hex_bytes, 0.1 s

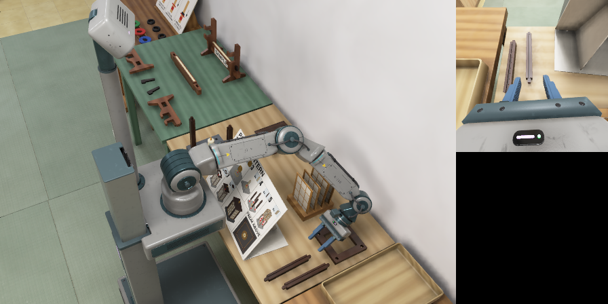R 364 1417 838, -64 69 -34, -52 -6 85, 46. Base. Camera 1498, 2 74 67, 100 -2 0

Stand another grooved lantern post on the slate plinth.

7F07E782980380483A946800800800
